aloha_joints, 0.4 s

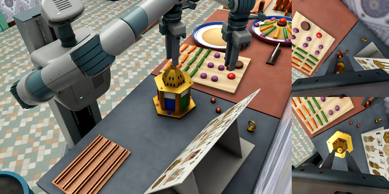R joints 124 -11 -82 74 -58 100 28, 443 206 244, 0 0 -100, 88 -47 0, 42. L joints 133 45 -118 85 -62 96 89, 616 358 197, 0 0 -100, 82 -58 0, 22. Torso joints 487. Base. Camera 939 -449 794, -53 52 -67, 75 66 -8
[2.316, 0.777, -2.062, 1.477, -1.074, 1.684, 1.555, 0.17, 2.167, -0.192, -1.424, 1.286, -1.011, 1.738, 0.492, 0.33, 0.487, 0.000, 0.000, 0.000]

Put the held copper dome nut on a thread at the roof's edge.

[2.316, 0.777, -2.061, 1.477, -1.074, 1.684, 1.555, 0.12, 2.177, 0.025, -1.386, 1.483, -0.971, 1.783, 0.505, 0.33, 0.487, 0.000, 0.000, 0.000]
